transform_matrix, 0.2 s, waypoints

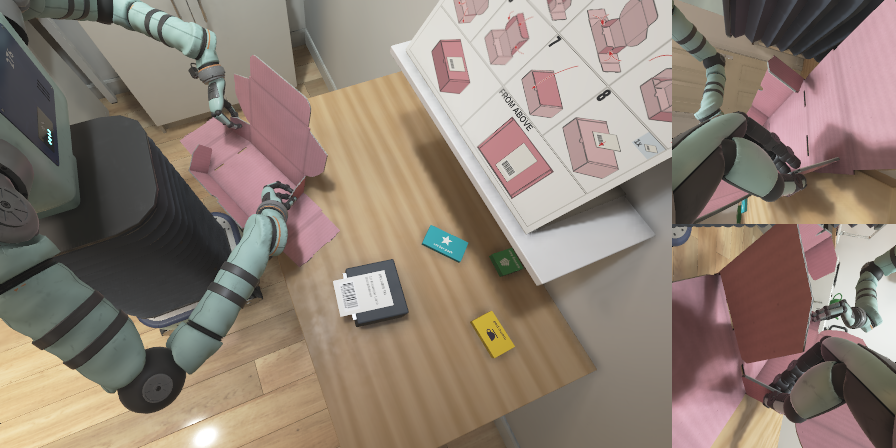R 454 -150 793, 69 26 -67, -35 94 0, 0, tips 15 29 104, 18 38 104, 3 44 102. L 385 112 792, 39 -29 -87, 43 90 -11, 7, tips 13 -24 105, 18 -42 105, 3 -44 105. Base. Camera 418 -537 1506, 15 36 -92, 93 -36 1
right matrix: -0.632 -0.352 0.691 0.454 -0.235 0.936 0.262 -0.150 -0.739 0.003 -0.674 0.793; gripper: 0.000; thumb: 0.015 0.029 0.104; index: 0.018 0.038 0.104; middle: 0.003 0.044 0.102
left matrix: -0.815 0.431 0.386 0.385 0.335 0.895 -0.293 0.112 -0.472 -0.109 -0.875 0.792; gripper: 0.007; thumb: 0.013 -0.024 0.105; index: 0.018 -0.042 0.105; middle: 0.003 -0.044 0.105
base: 0.000 0.000 0.000

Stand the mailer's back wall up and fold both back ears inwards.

right matrix: -0.632 -0.350 0.691 0.454 -0.235 0.937 0.259 -0.150 -0.738 0.001 -0.674 0.793; thumb: 0.020 0.051 0.095; index: 0.015 0.020 0.093
left matrix: -0.895 0.189 0.405 0.381 0.138 0.979 -0.152 0.098 -0.425 -0.080 -0.902 0.795; gripper: 0.000; thumb: 0.015 -0.047 0.097; index: 0.016 -0.031 0.100; middle: 0.004 -0.041 0.102
